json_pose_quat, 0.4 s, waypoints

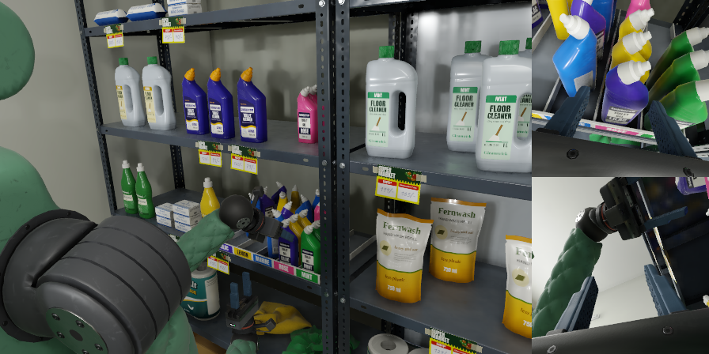R 723 -27 -1, 1 0 100, 100 -5 -1, 55. L 821 -113 116, 77 -21 -60, -26 -96 0, 69. Base. Camera -236 -583 642, 86 41 -29, 41 -91 -6
{"right": {"position": [0.723, -0.027, -0.001], "rotation": [0.688, -0.001, 0.003, -0.725], "gripper": 0.055}, "left": {"position": [0.821, -0.113, 0.116], "rotation": [0.058, 0.887, -0.120, 0.443], "gripper": 0.069}, "base": [0.000, 0.000, 0.000]}

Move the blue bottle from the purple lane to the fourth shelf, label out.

{"right": {"position": [0.724, -0.027, -0.001]}, "left": {"position": [0.826, -0.043, 0.121], "rotation": [0.024, 0.901, -0.053, 0.431], "gripper": 0.071}}
